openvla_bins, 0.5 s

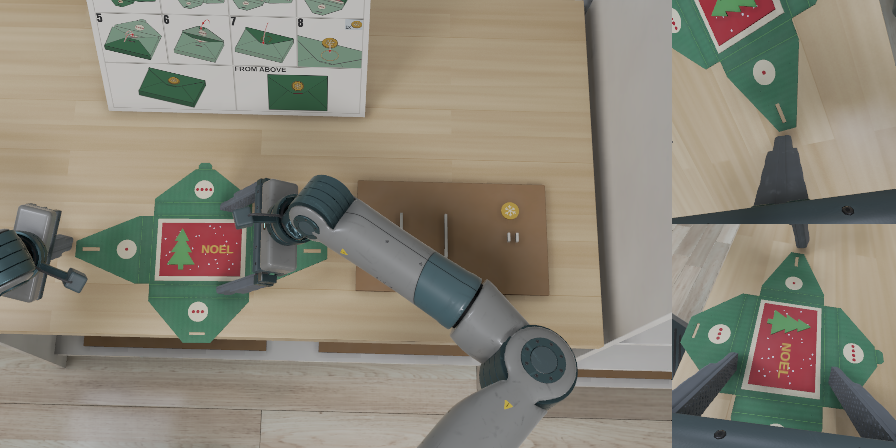R -167 37 1359, -57 22 79, 1 -96 27, 122. L -424 29 1355, 0 -7 100, -24 97 7, 0. Base. Camera 1335, 0 -27 -96

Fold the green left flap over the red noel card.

128 128 128 128 128 128 243 134 129 132 128 128 128 0 128 128 128
